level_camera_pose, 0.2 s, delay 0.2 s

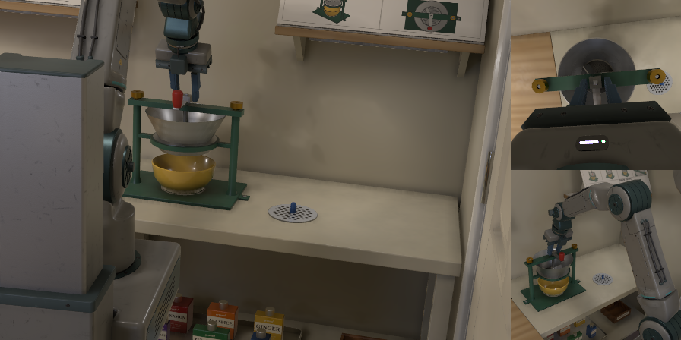R -125 423 1807, 6 94 35, 98 1 -21, 32. Camera 1468, 2 31 95, 100 -6 0
R469606702506594535598501479032

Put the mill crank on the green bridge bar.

R469601706
